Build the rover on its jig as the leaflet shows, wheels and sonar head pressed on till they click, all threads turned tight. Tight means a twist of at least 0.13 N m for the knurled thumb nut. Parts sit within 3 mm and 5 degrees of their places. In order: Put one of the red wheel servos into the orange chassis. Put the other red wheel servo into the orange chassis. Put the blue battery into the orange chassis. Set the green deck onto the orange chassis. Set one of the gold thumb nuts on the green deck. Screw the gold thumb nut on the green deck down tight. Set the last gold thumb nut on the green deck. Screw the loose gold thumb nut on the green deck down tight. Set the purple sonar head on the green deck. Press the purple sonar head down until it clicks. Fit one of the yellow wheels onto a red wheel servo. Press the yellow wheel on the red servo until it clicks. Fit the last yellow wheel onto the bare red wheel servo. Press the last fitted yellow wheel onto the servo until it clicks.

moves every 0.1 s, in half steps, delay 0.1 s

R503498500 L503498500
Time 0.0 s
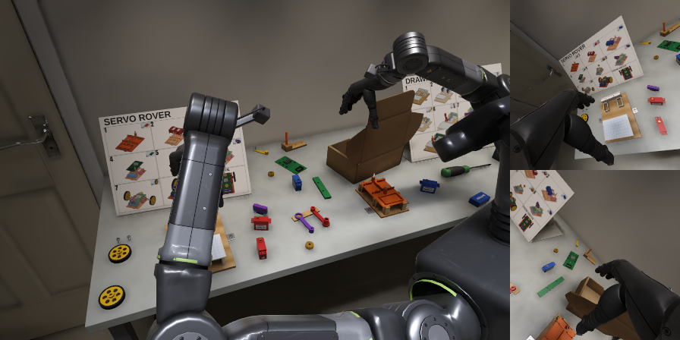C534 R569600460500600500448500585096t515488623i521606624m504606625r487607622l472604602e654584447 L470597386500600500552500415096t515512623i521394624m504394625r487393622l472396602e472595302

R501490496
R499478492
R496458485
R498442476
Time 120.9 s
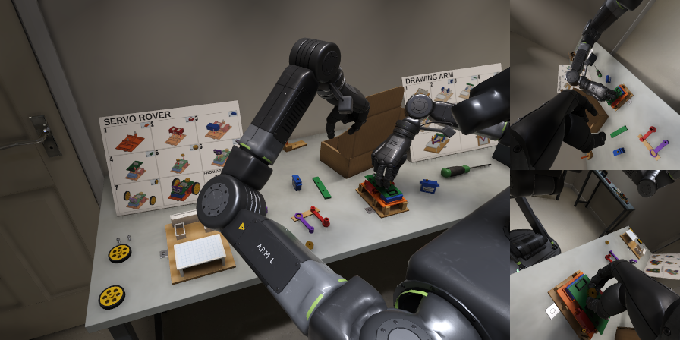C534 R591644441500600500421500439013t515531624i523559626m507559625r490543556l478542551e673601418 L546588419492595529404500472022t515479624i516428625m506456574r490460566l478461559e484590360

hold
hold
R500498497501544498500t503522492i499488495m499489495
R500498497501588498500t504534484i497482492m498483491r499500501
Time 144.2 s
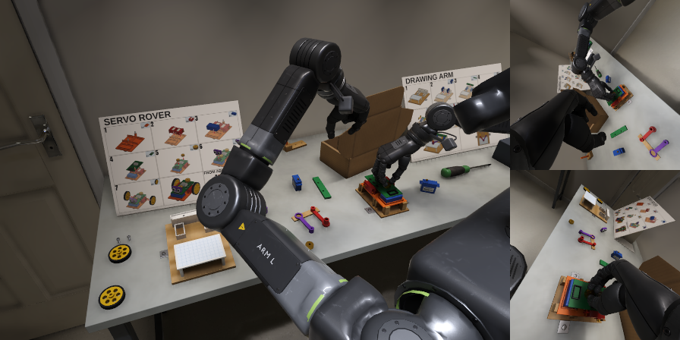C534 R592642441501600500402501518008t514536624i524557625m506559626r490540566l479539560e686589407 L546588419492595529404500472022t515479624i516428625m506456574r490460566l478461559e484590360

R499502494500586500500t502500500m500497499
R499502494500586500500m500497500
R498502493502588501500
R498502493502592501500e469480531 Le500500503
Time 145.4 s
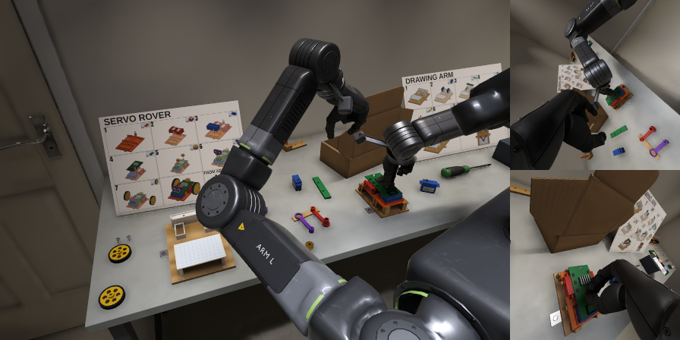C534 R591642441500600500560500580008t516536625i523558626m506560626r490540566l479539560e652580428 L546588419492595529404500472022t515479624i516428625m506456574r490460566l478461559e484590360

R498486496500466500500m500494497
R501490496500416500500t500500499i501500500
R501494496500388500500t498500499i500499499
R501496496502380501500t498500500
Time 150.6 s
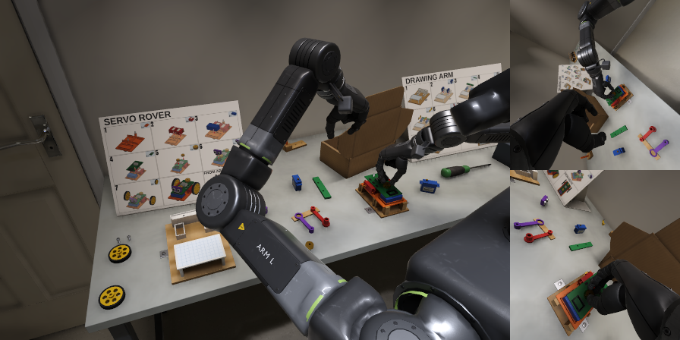C534 R591641440501600500422501563007t515536624i524557625m506558625r490540566l479539559e686589407 L546588419492595529404500472022t515479624i516428625m506456574r490460566l478461559e484590360

R500496500500450503500
R500496500502480501500
R500498497
hold
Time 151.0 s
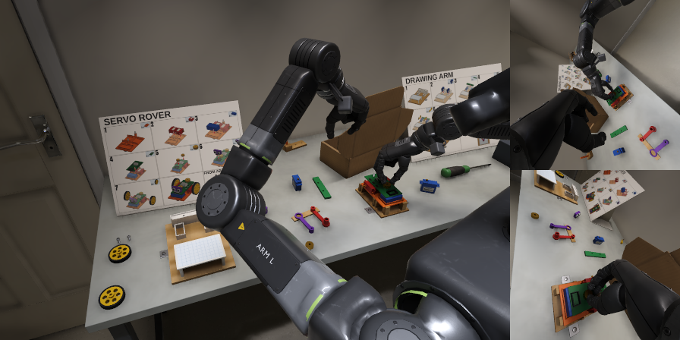C534 R591641441500600500410500543007t515536624i524557625m506558625r490540566l479539559e687589406 L546588419492595529404500472022t515479624i516428625m506456574r490460566l478461559e484590360

R500498497
hold
R500496500500498500500
R500496500500472500500
R500498497500440500500
R500498497500418500500
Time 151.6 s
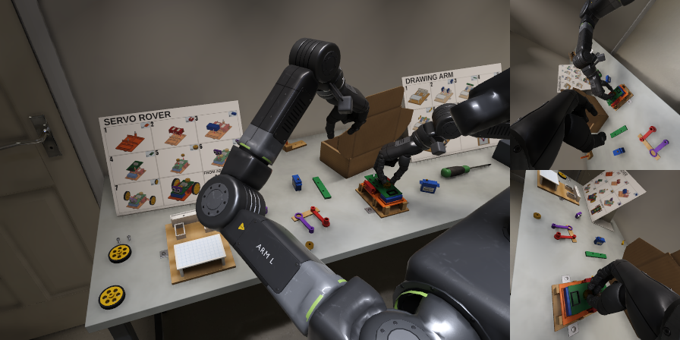C534 R592640441500600500405500532007t515536624i524557625m506558625r490540566l479539559e687589406 L546588419492595529404500472022t515479624i516428625m506456574r490460566l478461559e484590360

R500498500500408500500
R497496500500402500500
R498498499500396500500e440482553
R497498498499402502500
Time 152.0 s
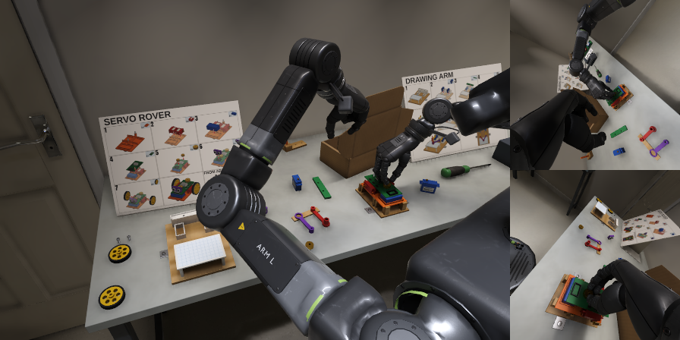C534 R592641441501600500405501468007t515536624i524557625m506558625r490540566l479539559e678587415 L546588419492595529404500472022t515479624i516428625m506456574r490460566l478461559e484590360

R498506499499438502500
R498514496500486500500
R504512495503546500500
R504504495503590500500
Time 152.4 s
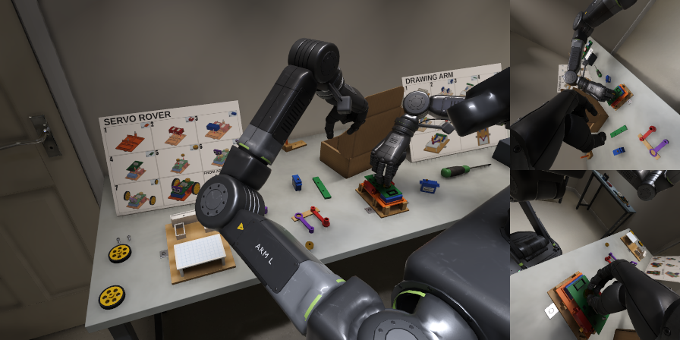C534 R591642441500600500419500441007t515536624i523557625m506558625r490540566l479539559e675587417 L546588419492595529404500472022t515479624i516428625m506456574r490460566l478461559e484590360

R502502497500604500500
R500502497500600500500i500502500
R500504497500594500500i501502501m500498499
R500504497500588500500m500498499
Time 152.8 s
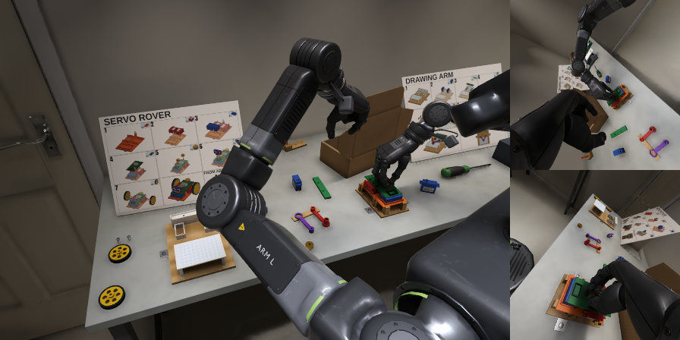C534 R592642441501600500400501505007t515536624i523557625m506559626r490540566l479539559e685590408 L546588419492595529404500472022t515479624i516428625m506456574r490460566l478461559e484590360

R501502496500588500500i501503501m500498499
R499502494500588500500t501500500e504496498
R499504494502586501500m500497499
R498502496503588500500
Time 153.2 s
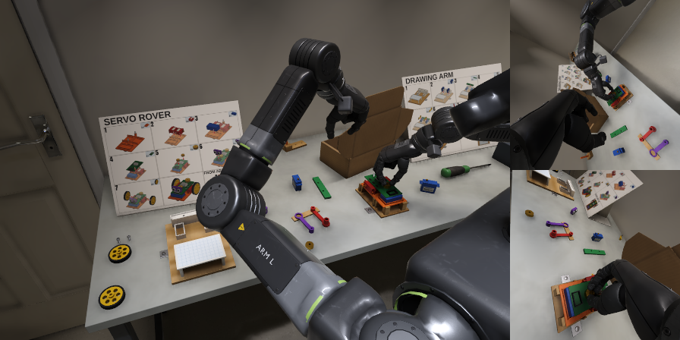C534 R592642441500600499421501561007t515536624i524556625m506559626r490540566l479539559e686589407 L546588419492595529404500472022t515479624i516428625m506456574r490460566l478461559e484590360

R498502496501596498500i500503501
R496502495500604500500m500496498
R496502495502610501500
R496500495502616501500e389468571
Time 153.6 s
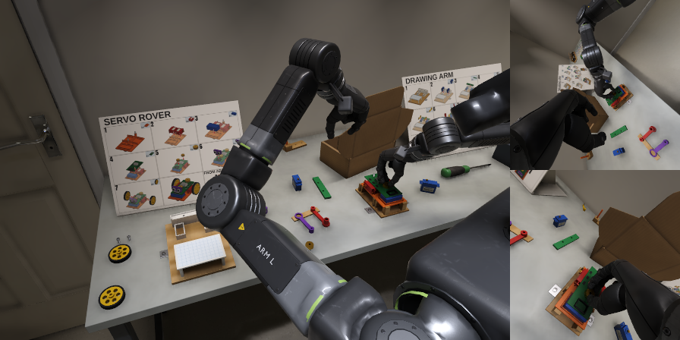C534 R592643441500600499476501597009t514536624i524559626m507559625r490540566l479539559e674586418 L546588419492595529404500472022t515479624i516428625m506456574r490460566l478461559e484590360

R495500496501620498500m500496499
R495500496501620498500t502500501i499500501m500495499
R495494496503586500500i500499500
R495486496i500498499m499495498
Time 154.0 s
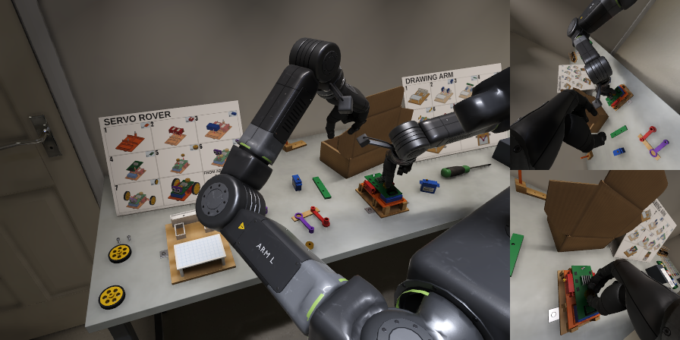C534 R591642441500600500554500584009t514536625i524560627m507559626r490540566l479539559e653583428 L546588419492595529404500472022t515479624i516428625m506456574r490460566l478461559e484590360

R498484496502478501500t503500500i500498499
R499488494499424502500t501500499m499494497
R501494496500392500500t499500499m501500500
R502496497502384501500m500503501
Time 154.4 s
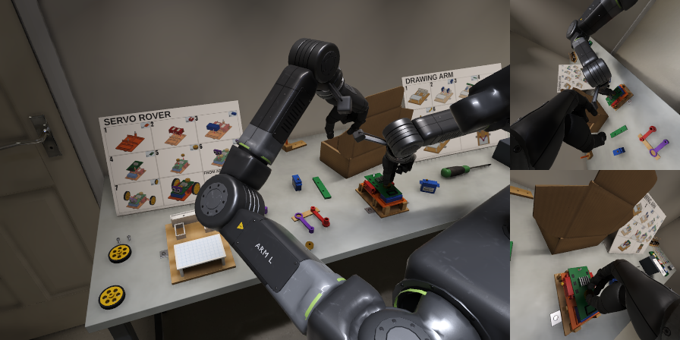C534 R591641440500600499531501595005t517536624i524558626m506554624r490540566l479539559e664584424 L546588419492595529404500472022t515479624i516428625m506456574r490460566l478461559e484590360

R501496498502384501500
R498496499502388501500m500502501
R498496499500392503500
R500498497500402503500
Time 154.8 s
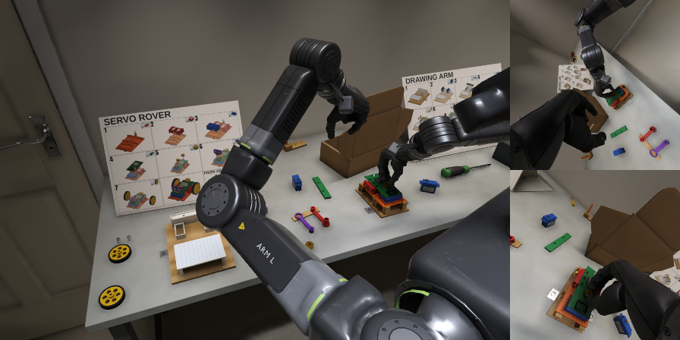C534 R591641440501600500454501589007t515536624i524558626m506557625r490540566l479539559e683589410 L546588419492595529404500472022t515479624i516428625m506456574r490460566l478461559e484590360

R501498498500410503500
R500496500500412503500
R499496502500414503500
R499496502502414501500
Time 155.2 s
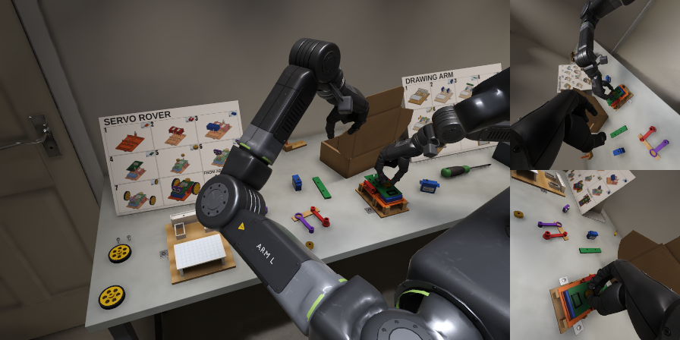C534 R592640441500600500410501544007t515536624i524558626m506558625r490540566l479539559e687590406 L546588419492595529404500472022t515479624i516428625m506456574r490460566l478461559e484590360

R498498499500410500500
R500496497500406500500e465490536
R500498497500398500500
R498496499502390501500e436484555
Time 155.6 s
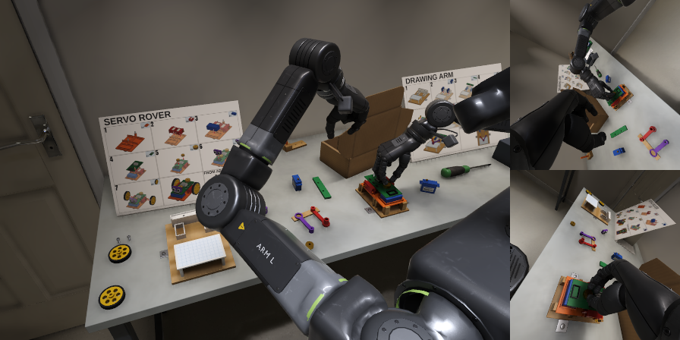C534 R592641441501600500402501482007t515536624i524558626m506558625r490540566l479539559e680589413 L546588419492595529404500472022t515479624i516428625m506456574r490460566l478461559e484590360

R497502498499408502500
R497510498499450502500
R501514496500510500500
R504508495501568498500
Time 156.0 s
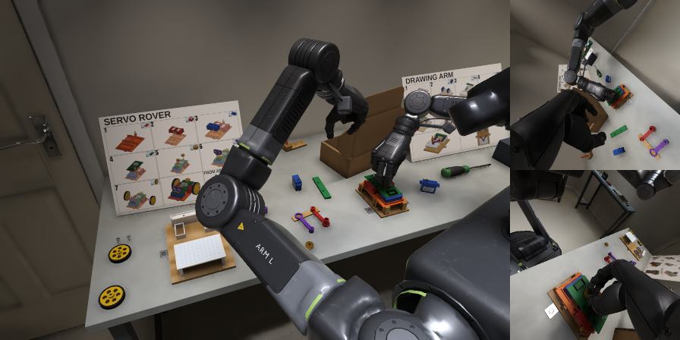C534 R591642441500600499422499437007t515536624i524558626m506557625r490540566l479539559e673588418 L546588419492595529404500472022t515479624i516428625m506456574r490460566l478461559e484590360

R505504496501600498500m500501501
R502504497500602500500
R501504498500596500500
R500506497500592500500
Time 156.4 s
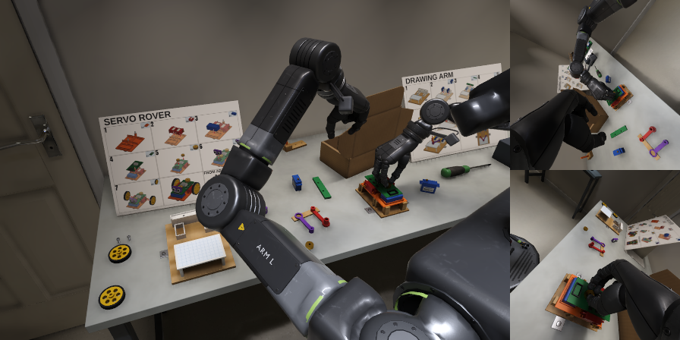C534 R591642441500600500400500495007t515536624i524558626m506558625r490540566l479539559e684590409 L546588419492595529404500472022t515479624i516428625m506456574r490460566l478461559e484590360

R501506496500590500500m500501501
R501506496500588500500
R501504496500588500500m500501502e498492506
R499504494500590500500
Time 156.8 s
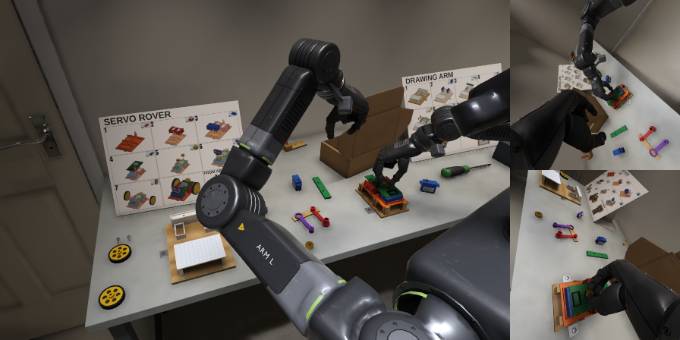C534 R591642441500600500415500553007t515536624i524558626m506558624r490540566l479539559e687590406 L546588419492595529404500472022t515479624i516428625m506456574r490460566l478461559e484590360

R499504494500592500500m500501502
R499506494500598500500e443476552
R499506494500606500500
R499506494500612500500
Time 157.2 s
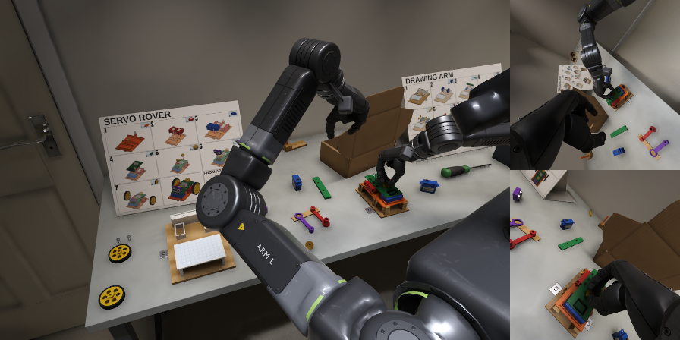C534 R591642441500600500466500594007t515536624i524558626m506558625r490540566l479539559e677586415 L546588419492595529404500472022t515479624i516428625m506456574r490460566l478461559e484590360

R498506493500618500500
R498506493500620500500e383478562
R498504493500608500500m500501502e390466542
R498504493500568500500
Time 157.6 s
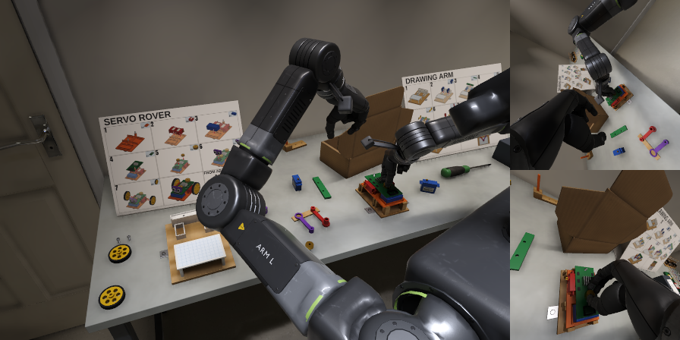C534 R591642441500600501544500590008t515536624i524558626m506558625r490540566l479539559e655580427 L546588419492595529404500472022t515479624i516428625m506456574r490460566l478461559e484590360

R498504493500528500500
R499506494
hold
hold
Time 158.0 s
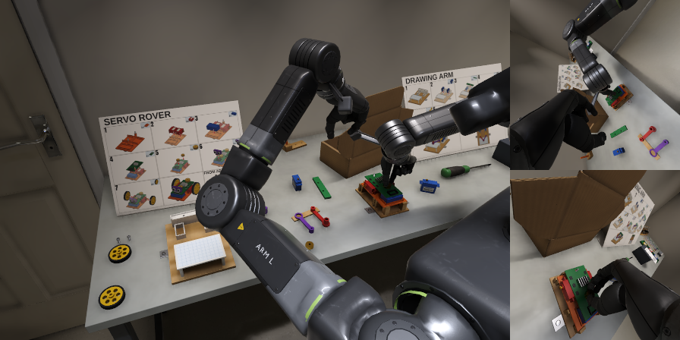C534 R591642441501600501562499578008t515536624i524558626m506559626r490540566l479539559e651579428 L546588419492595529404500472022t515479624i516428625m506456574r490460566l478461559e484590360

R496500495m499499500
R496492495e501486498
R498488496499472502500e525474486
R501490496499426502500e567486471
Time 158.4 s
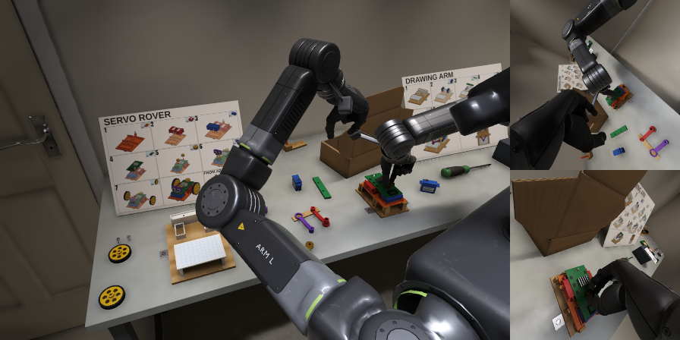C534 R591641441501600500557500582007t515536624i524558626m505558626r490540566l479539559e652576427 L546588419492595529404500472022t515479624i516428625m506456574r490460566l478461559e484590360

R504494495499394502500m501500499e605522457
R504496495500382503500
R501496498502384501500
R498498499502388501500
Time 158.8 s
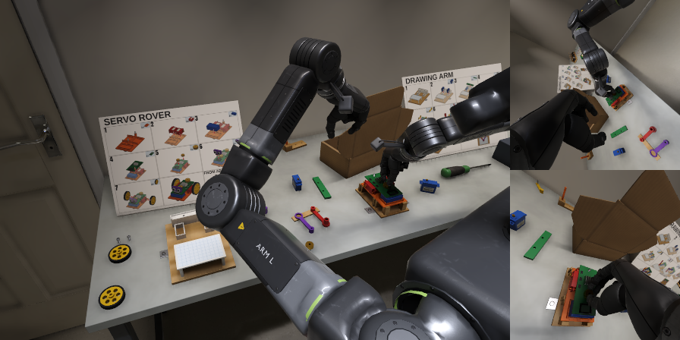C534 R592641440501600499484501599007t515536624i524558626m506558625r490540566l479539559e674582417 L547588419492595529404500472022t515479624i516428625m506456574r490460566l478461559e484590360

R498498499502396501500
R498496499500404503500
R501496498500408503500
R500496500500412503500
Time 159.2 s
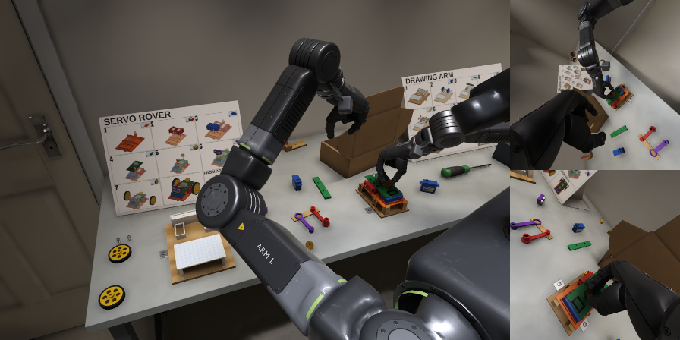C534 R591641440501600500424501565007t515536624i524558626m506558625r490540566l479539559e686588407 L546588419492595529404500472022t515479624i516428625m506456574r490460566l478461559e484590360

R500498500500414503500
R499496502500416503500e493494510
R498496499502412501500
R498496499500410500500
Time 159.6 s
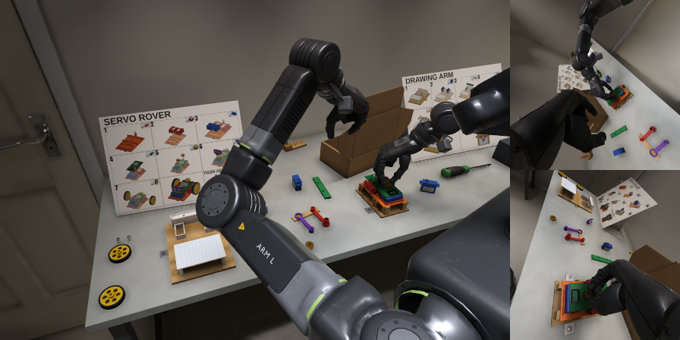C534 R592640441500600500401500510007t515536624i524558626m506558625r490540566l479539559e685588408 L546588419492595529404500472022t515479624i516428625m506456574r490460566l478461559e484590360

R500498497500406500500
R498498499500396500500
R497500498500398500500
R497508498499436502500
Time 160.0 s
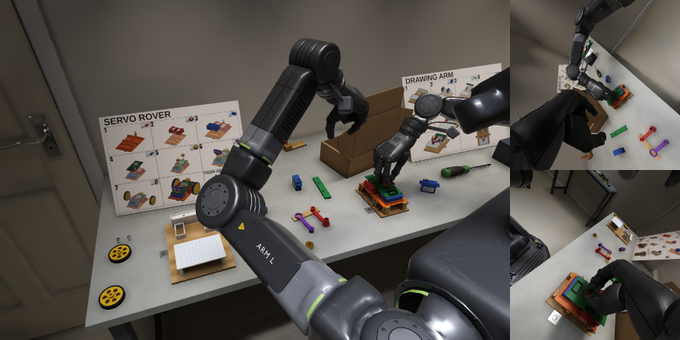C534 R591641441500600500417500444007t515536624i524558626m506558625r490540566l479539559e674586417 L546588419492595529404500472022t515479624i516428625m506456574r490460566l478461559e484590360

R500514497500490500500
R504512495501552498500
R504504495503594500500
R502502494502604501500
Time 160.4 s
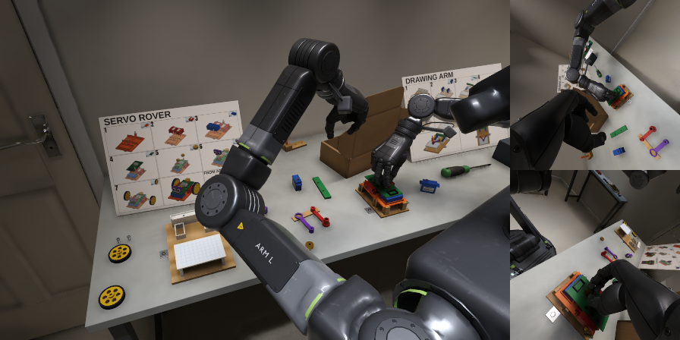C534 R591643441501600500406501465007t514536624i524558625m506558625r490540566l479539559e679588414 L546588419492595529404500472022t515479624i516428625m506456574r490460566l478461559e484590360

R501502496500598500500
R498502496500592500500t502499501
R498502496500588500500m500498500
R499502494500586500500
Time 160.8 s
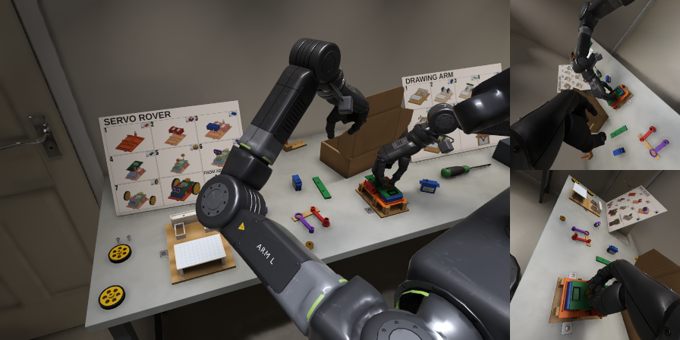C534 R592643441501600500404501529007t514536624i523557625m507559625r490540566l479539559e686590407 L546588419492595529404500472022t515479624i516428625m506456574r490460566l478461559e484590360

R499502494500588500500
R499502494502588501500m500498499
R498502493502588501500t503499501e475484526 Le500500503
R496502495502592501500
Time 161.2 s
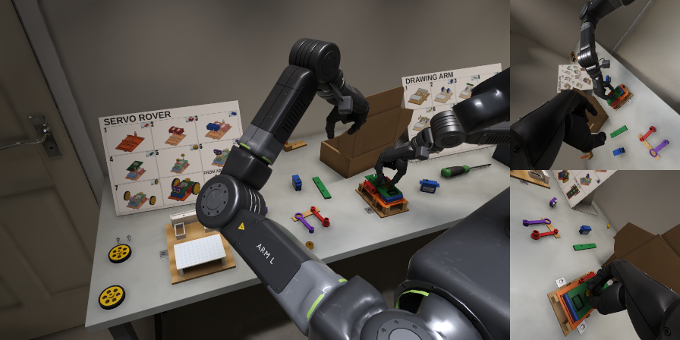C534 R592643441500600500438500578007t514536624i524557625m507559626r490540566l479539559e685589408 L546588419492595529404500472022t515479624i516428625m506456574r490460566l478461559e484590360

R496502495500596500500m499497499
R496502495500604500500t503499500i501501500e412466566
R496502495500612500500
R495502496501618498500t504498500m500497499
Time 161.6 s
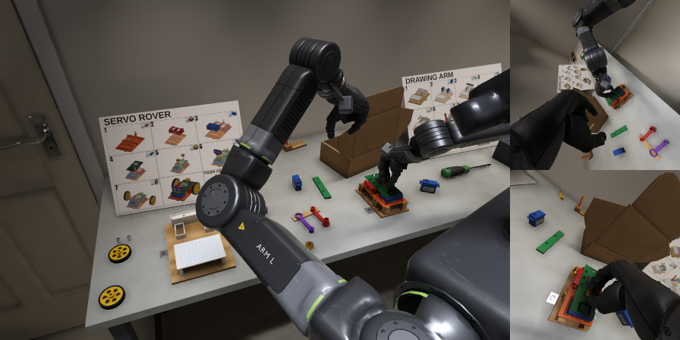C534 R592643441500600499504501600007t515536624i524558625m506559626r490540566l479539559e669582420 L546588419492595529404500472022t515479624i516428625m506456574r490460566l478461559e484590360

R495502496501620498500m500497499e382486556
R495494496503592500500i499500500
R495484496503546500500
R498484496500486500500t501500500m501496498
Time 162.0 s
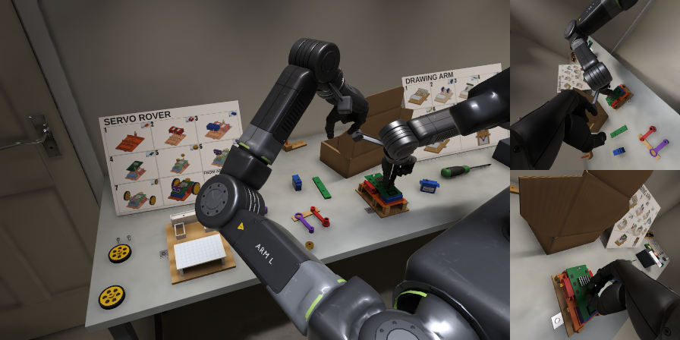C534 R591642441500600500561500579009t518535625i524558625m506559626r490540566l479539559e652580428 L546588419492595529404500472022t515479624i516428625m506456574r490460566l478461559e484590360

R499488494500428500500t498501500
R501494496500394500500t497501500m500501500
R502496497502382501500
R501496498502384501500m500502501
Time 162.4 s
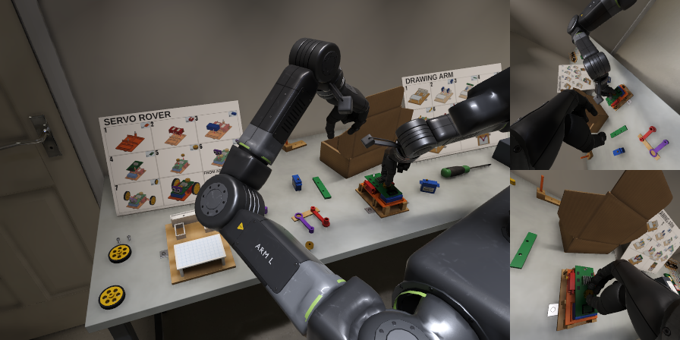C534 R591641440500600499504501600007t515536625i523558625m506557625r490540566l479539559e669583421 L547588419492595529404500472022t515479624i516428625m506456574r490460566l478461559e484590360

R501498498502386501500
R498496499502392501500
R498496499500402503500
R498496499499408502500
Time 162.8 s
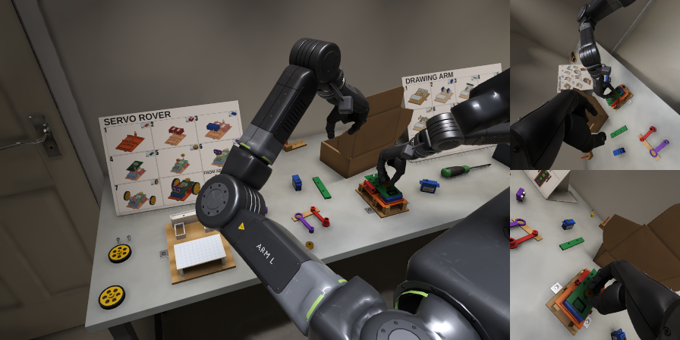C534 R591641440501600500434501575007t515536625i523558625m506558625r490540566l479539559e685589408 L546588419492595529404500472022t515479624i516428625m506456574r490460566l478461559e484590360

R500498500499412502500
R500496500500414503500
R500496500500414503500e494494508
R500496500502410501500
